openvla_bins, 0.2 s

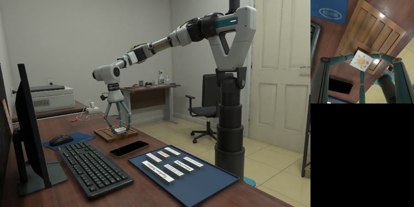R -179 131 1034, 14 97 18, 81 -21 54, 64, tips 0 -37 199, 34 19 200, -34 19 200. Base. Camera 355, -5 -98 -18

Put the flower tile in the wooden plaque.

128 131 129 128 128 128 71 128 128 128 128 128 128 128 128 128 128 128 128
